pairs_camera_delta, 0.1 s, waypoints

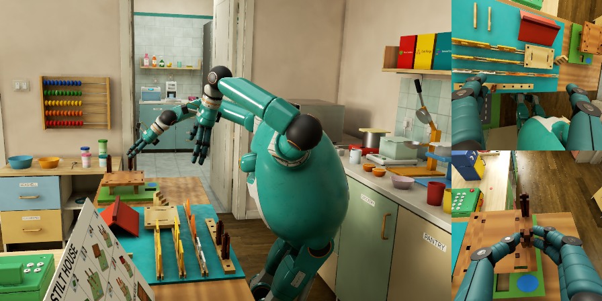R -419 19 1802, -71 70 3, -19 -23 96, 14, tips 0 -15 145, 12 16 146, -12 16 146. L -97 -10 1266, -34 85 41, -20 -49 85, 126, tips 0 75 145, 12 -73 147, -12 -73 147. Base. Camera 578, 3 -98 -21

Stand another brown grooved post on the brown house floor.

R: position x=-1 y=+5 z=-1 rotation rx=+0.3 ry=+0.1 rz=+0.0 grip=-14 thumb thumb_x=+0 thumb_y=+15 thumb_z=-6 index index_x=+0 index_y=-12 index_z=-4 middle middle_x=+0 middle_y=-12 middle_z=-4 | L: position x=+0 y=-1 z=+1 thumb thumb_x=+0 thumb_y=+0 thumb_z=+0 index index_x=+0 index_y=-1 index_z=+0 middle middle_x=+0 middle_y=-1 middle_z=+0 | base forward=+0 left=-1 turn_left=-0.1
